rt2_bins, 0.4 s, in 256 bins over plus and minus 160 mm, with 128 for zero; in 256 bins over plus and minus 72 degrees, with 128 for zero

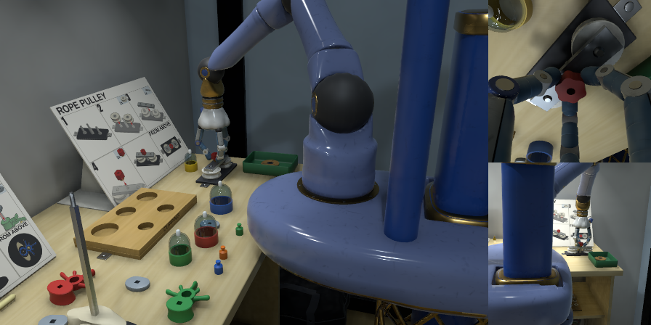R 455 -297 60, 0 0 -100, -98 -22 0, 25, tips 0 -19 147, 18 11 146, -18 11 146. Base. Camera -30 780 494, 32 -87 -36, -94 -33 -3

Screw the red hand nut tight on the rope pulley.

0 128 128 128 128 128 140 200 128 116 133 140 135 134 115 136 134 128 128 128
